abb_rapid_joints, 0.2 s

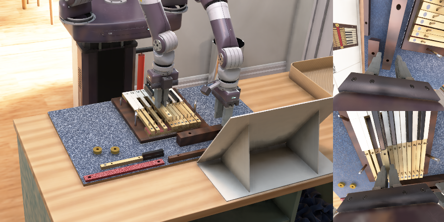R joints -22 37 29 80 0 34 22, 465 -27 959, 0 0 -100, 0 100 0, 11. L joints -5 63 12 54 0 52 95, 595 140 941, -1 0 -100, -100 1 1, 40. Torso joints 806. Base. Camera 1899 -732 1919, -76 39 -53, 42 91 6
T_ROB_R: MoveAbsJ [-21.8,37.1,29.0,80.1,-0.2,33.9,22.1], vmax, fine, tool0;
T_ROB_R: g_MoveTo 11.1;
T_ROB_L: MoveAbsJ [-5.4,63.0,12.2,53.6,-0.2,51.6,95.2], vmax, fine, tool0;
T_ROB_L: g_MoveTo 40.3;
Set_torso [806.2];
Set_base [0.0,0.0,0.0];

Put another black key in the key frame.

T_ROB_R: MoveAbsJ [-21.9,38.1,29.4,79.6,0.2,32.7,21.9], vmax, fine, tool0;
T_ROB_R: g_MoveTo 0.1;
T_ROB_L: MoveAbsJ [-5.4,62.9,12.3,53.7,-0.2,51.6,95.1], vmax, fine, tool0;
Set_base [-0.1,0.0,0.0];
